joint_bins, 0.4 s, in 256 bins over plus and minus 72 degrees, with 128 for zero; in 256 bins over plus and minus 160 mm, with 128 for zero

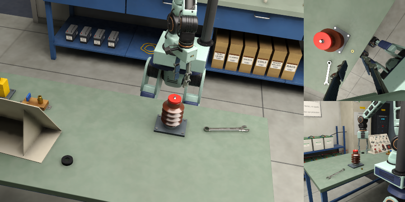R joints -35 -1 -21 130 0 52 54, 336 79 183, -1 1 -100, -65 -76 0, 56. Torso joints 371. Base. Camera 1736 218 1205, -75 -14 -64, -25 97 8

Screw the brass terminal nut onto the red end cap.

133 151 131 136 140 98 101 69 128 128 128 128
